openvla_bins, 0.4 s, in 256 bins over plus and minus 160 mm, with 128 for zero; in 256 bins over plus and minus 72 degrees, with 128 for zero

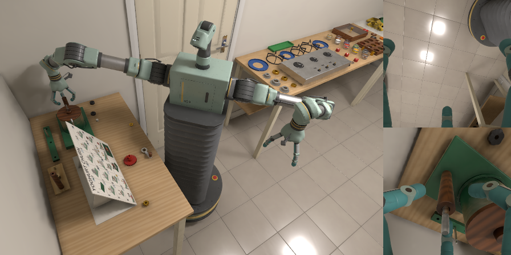R -741 -164 1405, -7 68 73, 55 64 -53, 64, tips 0 -40 142, 35 20 142, -35 20 142. L 413 96 1079, -8 68 73, -97 -22 10, 142, tips 0 82 147, 71 -41 147, -71 -41 147. Base. Camera 1113, 7 -68 -73

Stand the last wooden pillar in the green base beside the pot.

135 97 80 128 125 125 114 128 128 128 128 128 128 128 128 128 128 128 128 128 128 128 255 128 128 128 128 128 128 128 128 128 128 128 128
